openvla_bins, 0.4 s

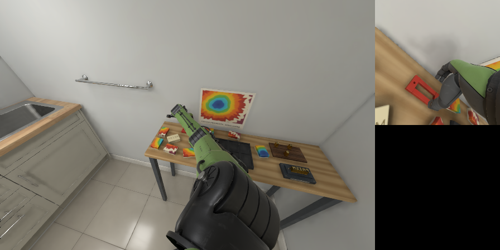R 11 4 939, 25 78 57, 31 -62 72, 61, tips 15 9 125, 24 85 125, 6 85 125, -10 40 66. Base. Head -60 40. Camera 675, 0 -76 -64

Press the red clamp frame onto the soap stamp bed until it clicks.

129 136 134 128 127 129 162 128 128 128 128 128 128 128 128 128 128 128 128 128 128 128 128 128
